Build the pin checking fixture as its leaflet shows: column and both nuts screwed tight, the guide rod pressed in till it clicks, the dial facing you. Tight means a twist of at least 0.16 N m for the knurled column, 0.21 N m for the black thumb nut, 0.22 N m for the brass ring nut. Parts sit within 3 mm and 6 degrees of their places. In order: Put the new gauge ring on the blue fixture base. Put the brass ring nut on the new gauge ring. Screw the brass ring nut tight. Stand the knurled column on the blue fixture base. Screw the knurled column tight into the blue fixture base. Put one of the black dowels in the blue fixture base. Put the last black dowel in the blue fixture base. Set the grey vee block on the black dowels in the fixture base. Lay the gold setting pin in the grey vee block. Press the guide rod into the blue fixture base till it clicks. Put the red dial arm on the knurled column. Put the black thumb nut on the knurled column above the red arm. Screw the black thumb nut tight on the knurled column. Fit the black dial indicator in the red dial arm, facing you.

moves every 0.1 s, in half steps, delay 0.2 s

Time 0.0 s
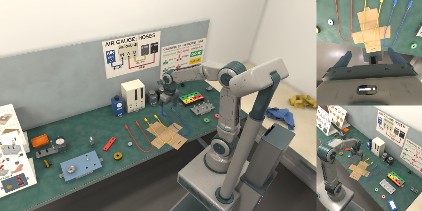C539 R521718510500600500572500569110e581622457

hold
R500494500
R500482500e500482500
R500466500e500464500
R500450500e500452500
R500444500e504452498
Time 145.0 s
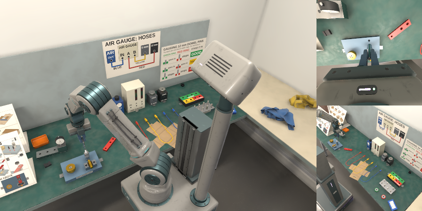C539 R402737464500600500587500549009e446622413

R498524499
R498548499
R498560499
R500552500
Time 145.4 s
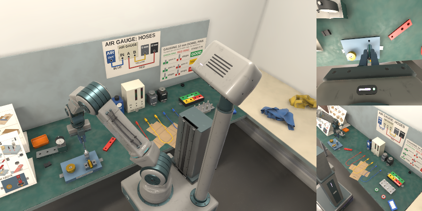C539 R402742464500600500587500549009e444624414

R500546500
R500540500
R500532500
R500522500
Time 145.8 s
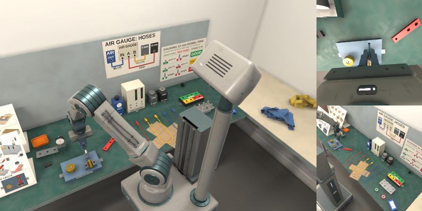C539 R402751464500600500587500549009e441628417

R500520500
R500522500
R500524500
R500522500
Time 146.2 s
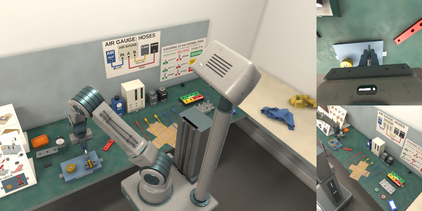C539 R402756464500600500587500549009e438631419

R500514500
R500512500500500500500
hold
hold
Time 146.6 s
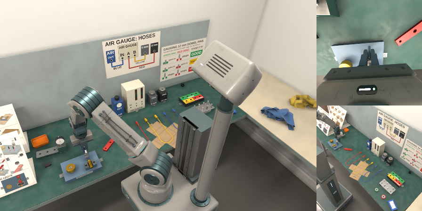C539 R402758464500600500587500549009e437633420

R498506499
R498502499
R500498500
R500496500
hold
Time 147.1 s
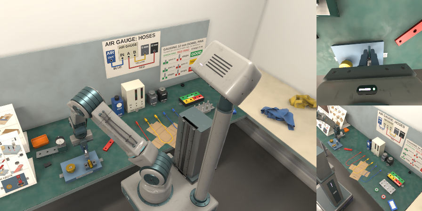C539 R402758464500600500587500549009e437633420

hold
hold
R500496500500500500515
R500496500500500500511
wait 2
R501492498
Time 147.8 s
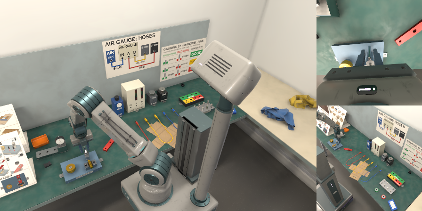C539 R402758464500600500587500549024e437632420

R501476498
R500458500
R500444500
R518454518500516500522
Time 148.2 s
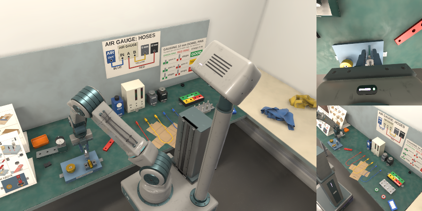C539 R402755464500600500587500549020e439630418

R552482548500542500500
R581514574498566499500
R591534586500574500500
R592544584501574498500
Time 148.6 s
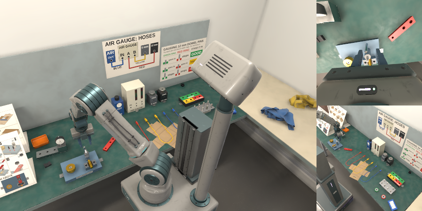C539 R408748470500600500595500532042e443627420

R589546582501574498500
R577548570500566500500
R554548549502552501500
R530536526502534501500
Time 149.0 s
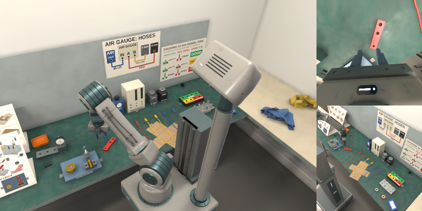C539 R424756485500600500599500486042e442632429

R510518512500516500500
R503504504
hold
hold
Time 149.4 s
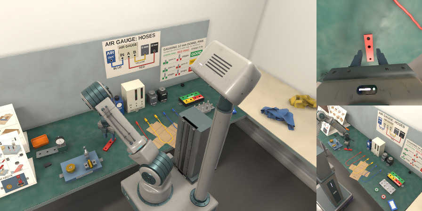C539 R432763493500600499592500460042e441638436

R500522500503500499500
R501544503
R502552501501498498500
R501542503
